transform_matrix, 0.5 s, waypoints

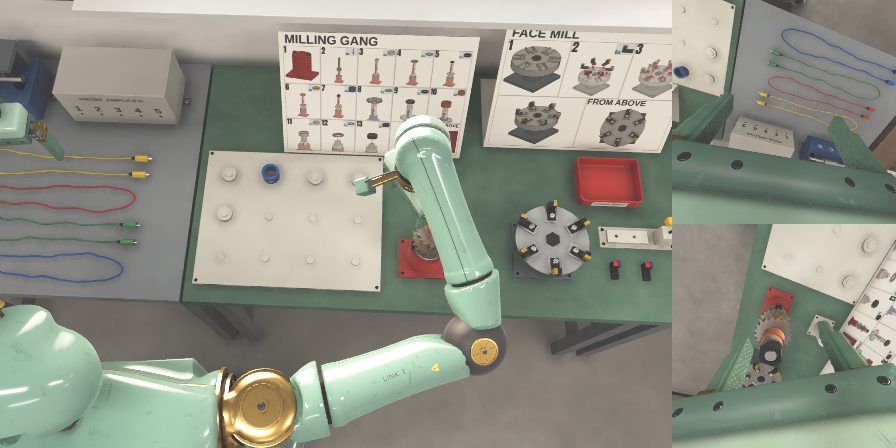R 391 -482 335, 1 0 -100, 89 46 1, 76. L 481 156 415, 0 0 -100, 0 100 0, 110. Base. Camera 11 -350 1301, 34 0 -94, -5 -100 -1
right matrix: -0.462 0.887 0.013 0.391 0.887 0.462 -0.003 -0.482 -0.009 0.010 -1.000 0.335; gripper: 0.076
left matrix: -1.000 -0.001 -0.002 0.481 -0.001 1.000 0.001 0.156 0.002 0.001 -1.000 0.415; gripper: 0.110
base: 0.000 0.000 0.000

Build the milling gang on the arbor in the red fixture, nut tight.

right matrix: -0.635 0.773 0.013 0.398 0.773 0.635 -0.003 -0.420 -0.011 0.008 -1.000 0.339
left matrix: -1.000 -0.001 -0.001 0.481 -0.001 1.000 0.000 0.156 0.001 0.000 -1.000 0.415
